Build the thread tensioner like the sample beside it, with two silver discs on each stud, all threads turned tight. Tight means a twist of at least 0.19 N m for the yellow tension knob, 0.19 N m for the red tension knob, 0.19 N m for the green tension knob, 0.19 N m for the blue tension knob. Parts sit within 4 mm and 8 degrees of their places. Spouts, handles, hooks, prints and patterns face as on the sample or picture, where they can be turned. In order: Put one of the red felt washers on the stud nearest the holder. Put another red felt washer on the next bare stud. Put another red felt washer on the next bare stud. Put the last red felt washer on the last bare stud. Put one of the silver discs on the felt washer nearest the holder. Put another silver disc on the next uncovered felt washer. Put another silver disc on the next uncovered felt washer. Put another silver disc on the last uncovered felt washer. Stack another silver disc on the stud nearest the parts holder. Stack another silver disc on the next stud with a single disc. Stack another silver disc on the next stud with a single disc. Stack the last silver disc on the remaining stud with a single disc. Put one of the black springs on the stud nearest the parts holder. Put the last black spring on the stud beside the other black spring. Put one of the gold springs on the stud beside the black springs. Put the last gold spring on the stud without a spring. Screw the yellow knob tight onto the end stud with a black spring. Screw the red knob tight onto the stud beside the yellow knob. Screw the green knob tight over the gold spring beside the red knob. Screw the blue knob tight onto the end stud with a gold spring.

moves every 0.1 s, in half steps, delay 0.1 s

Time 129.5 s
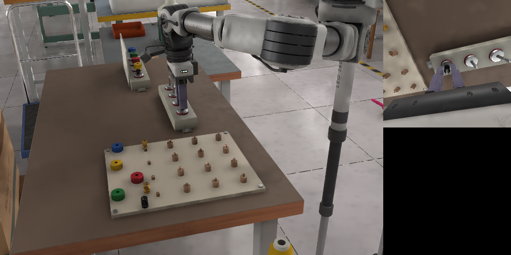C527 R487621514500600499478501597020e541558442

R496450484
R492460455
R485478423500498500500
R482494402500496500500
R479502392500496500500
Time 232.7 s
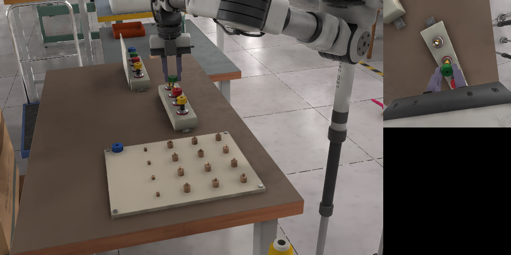C527 R480614544499600499600501505026e522547465

R500512500500494500500
R500510500
R500510500500496500500
R500512500
R500512500
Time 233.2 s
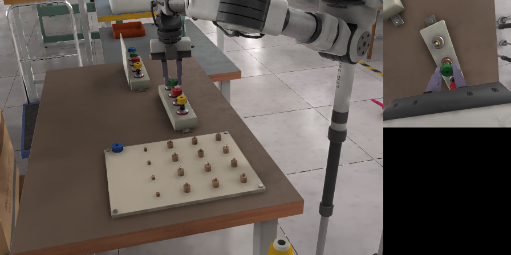C527 R480617544499600499600501509026e522548466

R500500500
hold
hold
hold
hold
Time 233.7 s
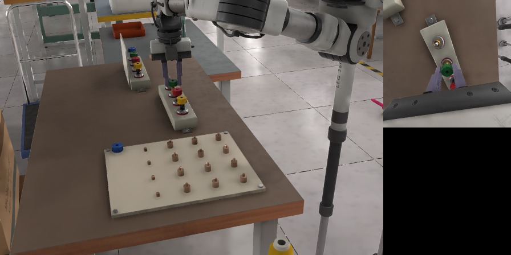C527 R480617544499600499600501510026e522548466

hold
R500500498500508500490
R500500498500546500500
R500502498500588500500
R500502500500610500500
R500502500500614500500
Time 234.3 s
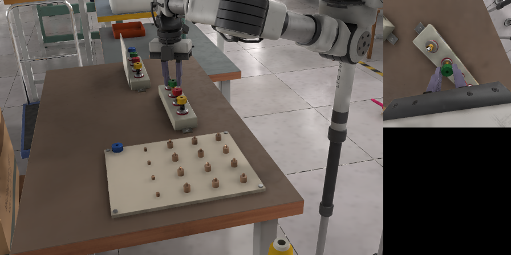C527 R480618544499600499595500468026e521550465

R500502500500614500500
R500502498500614500500
R500502498500616500500
R500502500500616500500
R500502500500614500500
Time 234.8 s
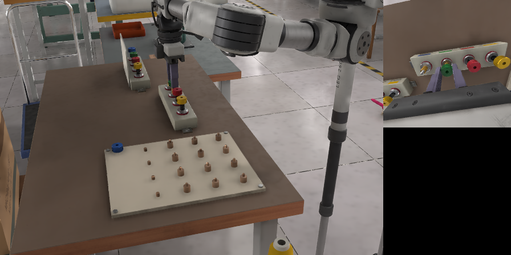C527 R480618544499600499519499402026e520557463

R500502500500614500500e494532497
R500502500500616500500
R500502500500616500500
R500500500500614500500
R500500500500614500500
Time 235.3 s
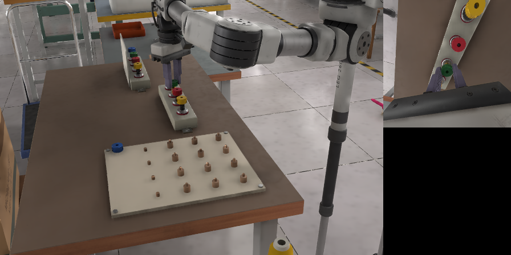C527 R480618544498600500425499434026e518564463

R500500500500614498500
R500500500500614498500
R500500500500614498500
R500500500500616498500
R500500500500616498500
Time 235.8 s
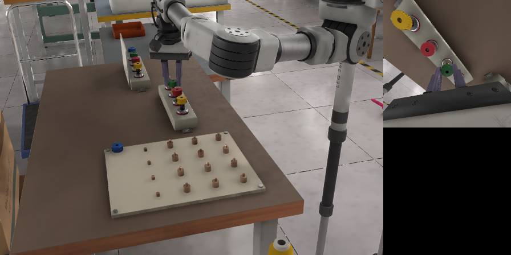C527 R480618544499600500405499531026e517569462

R500500500500614498500
R500500500500614498500
R500500500498614498500
R500500500498614498500
R500500500500616498500e500486502
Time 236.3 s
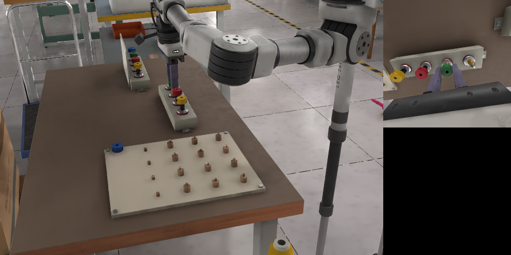C527 R480618544500600500479500598026e517573463

R500500498500616500500
R500500498498614500500
R500500498498614500500
R500500500500608500500
R500500500500568500500
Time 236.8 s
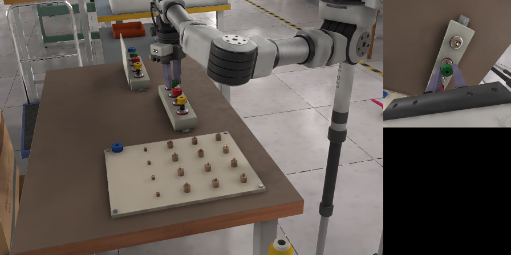C527 R480618544500600499574501567026e516573463

R500500498500526500500
hold
hold
R500500498500500500510
R500500498500500500508
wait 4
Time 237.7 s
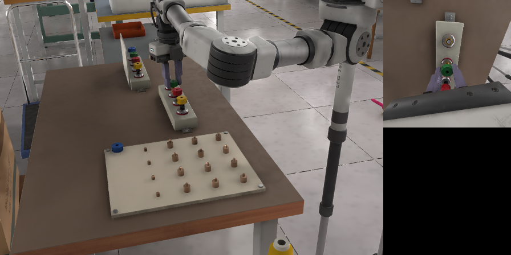C527 R480618544500600499587501550026e516574463

hold
R500500500
R500500502500492500500
R500500502500454500500
R500500500500412500500
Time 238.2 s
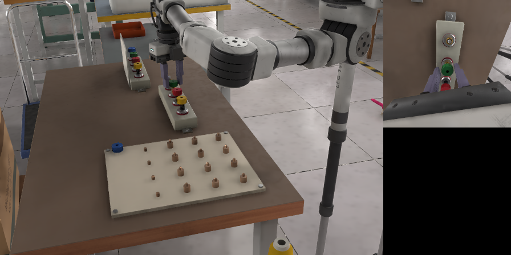C527 R480618544500600499585501552034e516574463

R500500500500390500500
R500500500500386500500
R500500500500384500500
R500500500500384500500
R500500500500386500500
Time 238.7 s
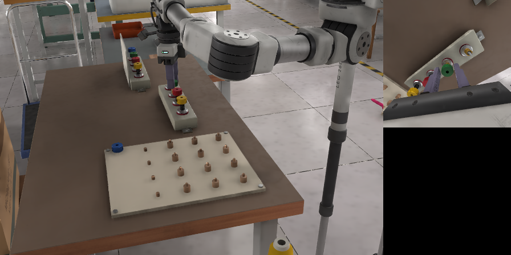C527 R480618544500600499509501600034e517570463

R500500500500386500500
R500500500500386500500e504486497
R500500500500384500500
R500500500500384500500
R500500500500386500500
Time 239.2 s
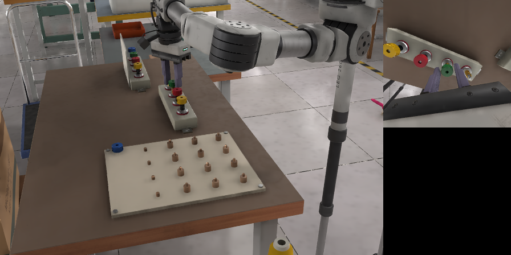C527 R480618544499600500419500558034e518565463

R500500500500386500500
R500500500500386500500
R500500500500386500500
R500500500500386500500
R500500500500384500500e506478501
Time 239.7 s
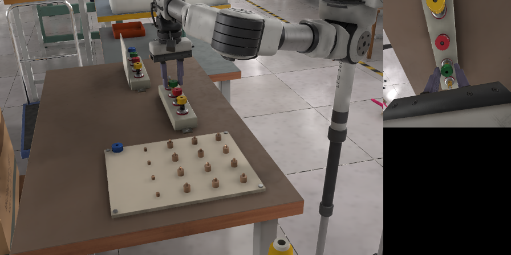C527 R480618544499600500409499459034e519559463

R500500500500384500500
R500498500500386500500
R500498500500386502500
R500500500500386500500e502492502
R500500500500386500500e498508498
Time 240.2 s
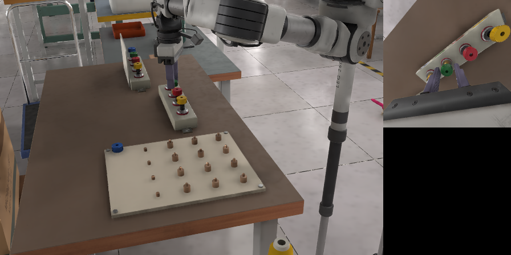C527 R480618544499600499490499401034e521551464

R500502500500386500500
R500500500500386500500e498504500
R502498500500384500500e498506500
R500500500500384500500
R500500500500386500500
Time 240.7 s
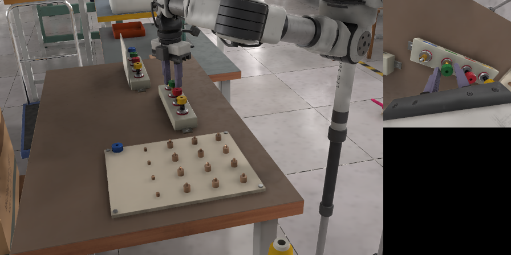C527 R480618544499600499581501441034e521552464

R500500500500394500500
R500500500500432500500e503486506
R500500500500474500500
hold
R500500500500500500483
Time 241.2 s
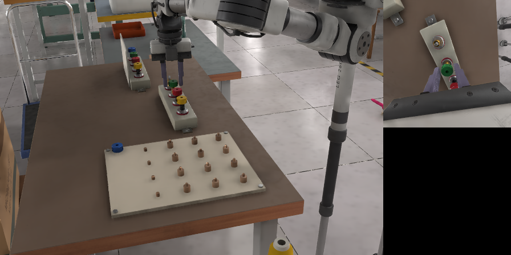C527 R480618544499600499600501509034e522547466

R500500500
hold
hold
hold
hold
R500500500500508500500
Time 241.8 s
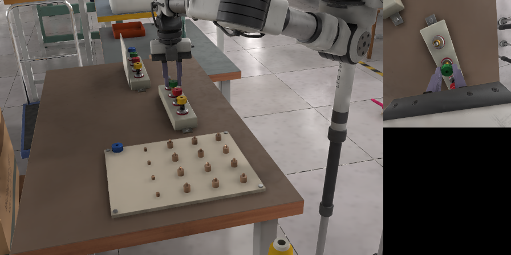C527 R480618544499600499600501509025e522547465

R500500500500546500500
R500500500500588500500
R500500500500610500500
R500500500500614500500
R500500500500614500500
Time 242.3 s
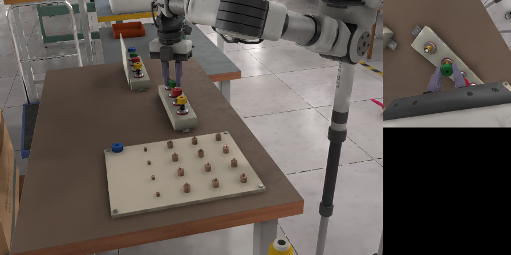C527 R480618544499600499591501458025e521551464

R500500500500614500500
R500500500500616500500
R500500500500616500500
R500500500500614500500
R500500500500614500500
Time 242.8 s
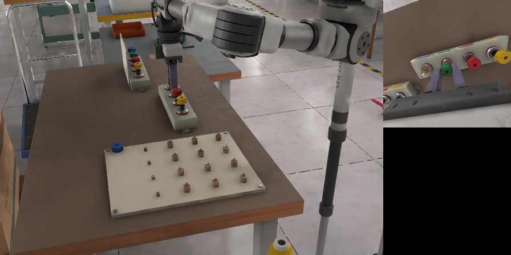C527 R480618544499600499509500400025e519559463

R500500500500614500500e494532497
R500500500500616500500
R500500500500616500500
R500500500500614500500
R500500498500614500500
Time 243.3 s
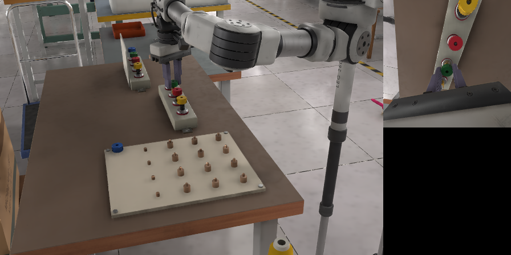C527 R480618544499600500418499442025e518566463

R500500498500614500500
R500500498500614500500
R500500500500614500500
R500500500500616500500
R500500498500616500500
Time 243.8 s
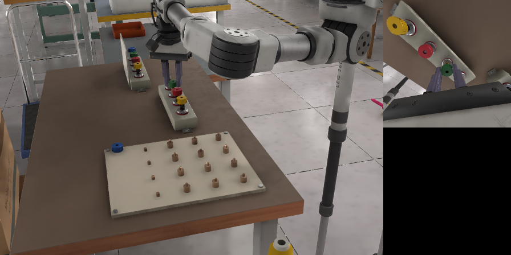C527 R480618544499600500409499541025e517570463

R500500498500614500500
R500500498500614500500
R500500498500614500500
R500500500500616500500e500490502
R500500500500616500500
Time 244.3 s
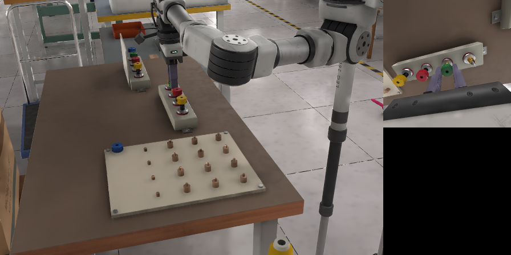C527 R480618544499600499490501599025e516573463

R500500498500614500500
R500500498500614500500
R500500500500608500500
R500500500500568500500
R500500500500526500500
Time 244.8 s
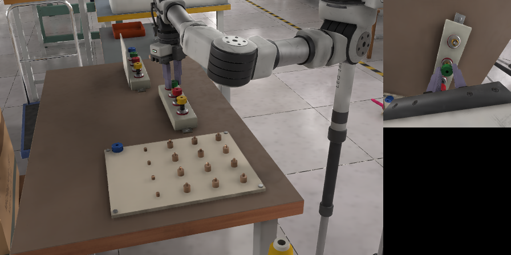C527 R480618544499600499580501560025e516574463

hold
hold
R500500500500500500510
R500500500500500500508
hold
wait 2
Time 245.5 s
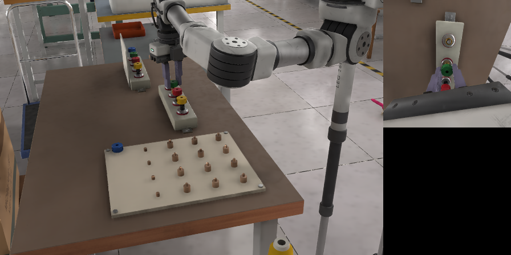C527 R480618544499600499586501550025e516574463

hold
R500500500500492500500
R500500500500454500500
R500500500500412500500
R500500500500390500500
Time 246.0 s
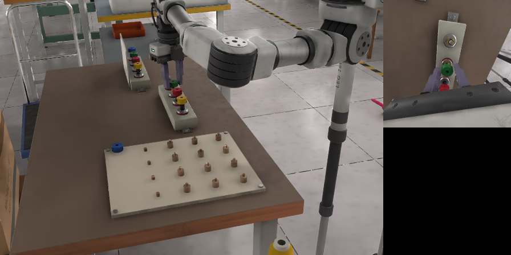C527 R480618544499600499579501561033e516574463

R500500500500386500500
R500500500500384500500
R500500500500384500500
R500500500500386500500
R500500500500386500500
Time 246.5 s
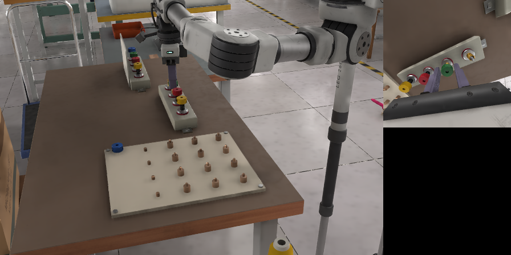C527 R480618544499600499488501599033e517569463

R500500500500386500500
R500500500500386500500
R500500500500386500500
R500500500502384500500
R500498500500384500500
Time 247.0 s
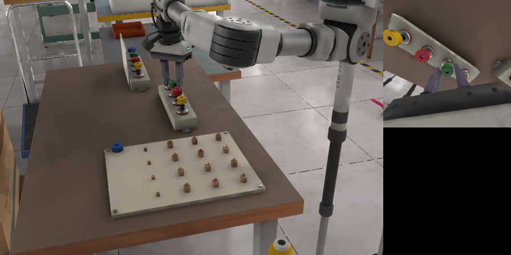C527 R480618544499600499408500540033e518564463

R500500500500386500500
R500500500500386502500e504482501
R500500500500386502500
R500500498500386500500
R500500500500386500500
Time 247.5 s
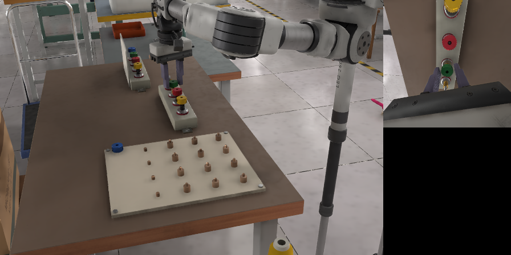C527 R480618544499600500419499441033e520558463

R500500500500384500500
R500500500500384500500
R500500500500386500500e500498500
R500498500500386500500e498508498
R500500500500386500500
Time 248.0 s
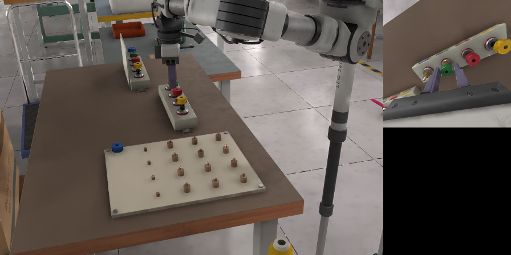C527 R480618544499600499511499401033e521552464

R500500500500386500500e500500500
R500500500500386500500e498504500
R500502500500384500500
R500500500500384500500
R500498500500394500500e507472509
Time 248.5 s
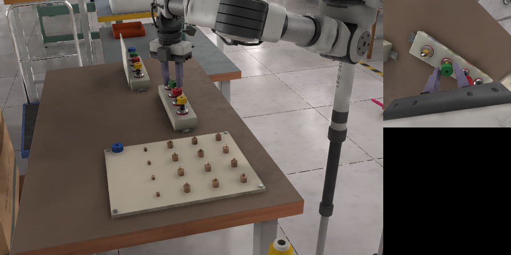C527 R480618544499600499591501459033e521551465

R500498500500432500500
hold
R500500500500496500500
R500500500500500500483
hold
hold
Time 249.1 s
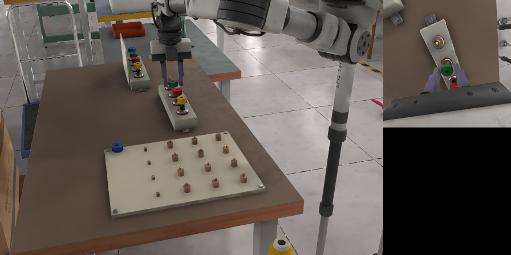C527 R480618544499600499600501510033e522546466

hold
hold
hold
R500500500500508500500
R500500500500544500500
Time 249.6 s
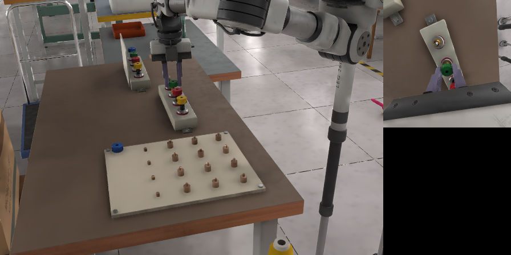C527 R480618544499600499600501509025e522546466

R500500500500586500500
R500500500500606500500
R500500500500610500500
R500500500500610500500
R500500500500610500500
